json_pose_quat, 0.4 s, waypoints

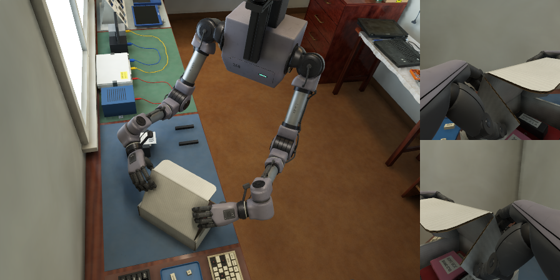R 615 -135 939, 7 72 -69, 83 34 44, 60, tips 16 9 125, 24 85 125, 5 84 126, -14 85 122, -36 85 110. L 627 92 938, 0 -72 -69, -79 42 -44, 60, tips 15 -10 125, 24 -85 125, 5 -84 125, -14 -84 121, -36 -84 110. Base. Camera 1163 325 1989, -61 -27 -75, -48 88 7
{"right": {"position": [0.615, -0.135, 0.939], "rotation": [0.160, -0.447, -0.803, -0.361], "gripper": 0.060, "thumb": [0.016, 0.009, 0.125], "index": [0.024, 0.085, 0.125], "middle": [0.005, 0.084, 0.126], "ring": [-0.014, 0.085, 0.122], "little": [-0.036, 0.085, 0.110]}, "left": {"position": [0.627, 0.092, 0.938], "rotation": [0.173, 0.407, -0.825, 0.353], "gripper": 0.060, "thumb": [0.015, -0.010, 0.125], "index": [0.024, -0.085, 0.125], "middle": [0.005, -0.084, 0.125], "ring": [-0.014, -0.084, 0.121], "little": [-0.036, -0.084, 0.110]}, "base": [0.000, 0.000, 0.000]}

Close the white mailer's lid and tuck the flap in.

{"right": {"position": [0.606, -0.136, 0.926], "rotation": [0.150, -0.441, -0.803, -0.372], "gripper": 0.057, "thumb": [0.016, 0.012, 0.124], "index": [0.024, 0.082, 0.125], "middle": [0.005, 0.083, 0.126], "ring": [-0.014, 0.082, 0.122], "little": [-0.036, 0.083, 0.110]}, "left": {"position": [0.619, 0.094, 0.926], "rotation": [0.165, 0.400, -0.824, 0.365], "gripper": 0.059, "thumb": [0.015, -0.010, 0.123], "index": [0.024, -0.084, 0.125]}}
